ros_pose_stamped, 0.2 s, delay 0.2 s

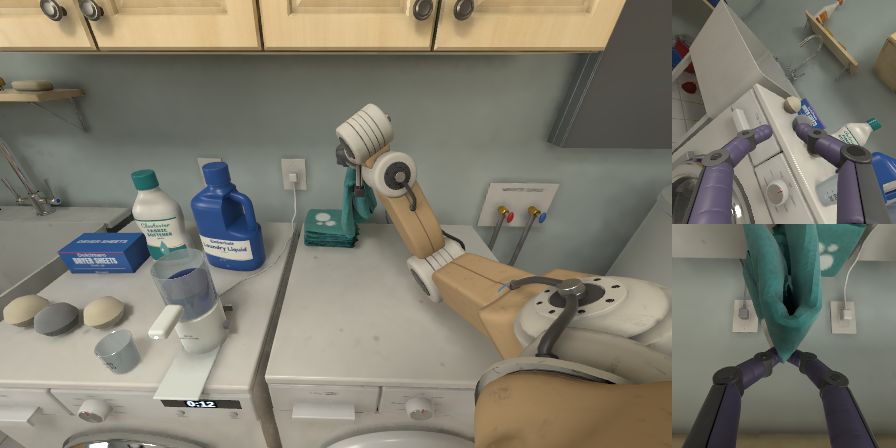R 496 -536 286, 60 -63 -49, 73 68 3, 0, tips 0 -9 147, 0 7 148. L 526 254 77, 99 -14 -8, -2 -58 81, 24, tips 0 21 146, 0 -20 146. Base. Head -45 31. Camera 87 -64 500, 61 -60 -52, -70 -71 0
right_pose: {position: {x: 0.4960, y: -0.5357, z: 0.2856}, orientation: {x: 0.349, y: 0.791, z: -0.190, w: 0.466}}
right_gripper: {position: 0.0000}
right_thumb: {thumb_x: 0.0000, thumb_y: -0.0091, thumb_z: 0.1472}
right_index: {index_x: 0.0000, index_y: 0.0073, index_z: 0.1481}
left_pose: {position: {x: 0.5265, y: 0.2544, z: 0.0768}, orientation: {x: 0.675, y: 0.288, z: 0.580, w: 0.354}}
left_gripper: {position: 0.0240}
left_thumb: {thumb_x: 0.0000, thumb_y: 0.0207, thumb_z: 0.1459}
left_index: {index_x: 0.0000, index_y: -0.0199, index_z: 0.1465}
base: {forward: 0.0000, left: 0.0000, turn_left: 0.000}
head: {pan: -0.780, tilt: 0.549}

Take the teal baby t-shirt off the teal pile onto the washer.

right_pose: {position: {x: 0.5316, y: -0.5156, z: 0.2857}, orientation: {x: 0.341, y: 0.792, z: -0.187, w: 0.470}}
right_thumb: {thumb_x: 0.0000, thumb_y: 0.0162, thumb_z: 0.1333}
right_index: {index_x: 0.0000, index_y: -0.0277, index_z: 0.1262}
left_pose: {position: {x: 0.5272, y: 0.2546, z: 0.0765}, orientation: {x: 0.675, y: 0.287, z: 0.580, w: 0.354}}
left_gripper: {position: 0.0244}
left_thumb: {thumb_x: 0.0000, thumb_y: 0.0212, thumb_z: 0.1463}
left_index: {index_x: 0.0000, index_y: -0.0200, index_z: 0.1464}
base: {forward: -0.0259, left: -0.0119, turn_left: -0.012}
